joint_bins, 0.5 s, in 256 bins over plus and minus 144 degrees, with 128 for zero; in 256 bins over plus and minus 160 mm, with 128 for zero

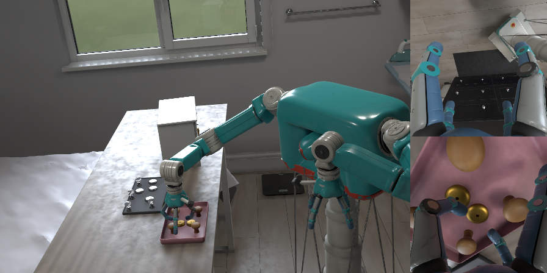R joints 46 43 -36 81 58 -98 71, 541 -333 25, 0 -1 -100, 77 -64 0, 45, tips 0 -30 111, 96 0 109, 0 29 111, -95 0 110. L joints 67 68 -40 127 -79 108 -16, 375 253 249, -1 2 -100, 0 -100 -2, 126, tips 0 73 123, 73 0 123, 0 -73 123, -73 0 123. Torso joints 490. Base. Camera 1284 1073 1065, -49 -77 -41, -81 58 -11

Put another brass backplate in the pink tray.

125 132 131 137 128 127 133 92 128 128 128 128 128 128 128 128 128 128 128 127 128 128 128 128 128 128 128 255 128 128 128 128 128 128 128 128 128 128 128 128 128 128 128 128
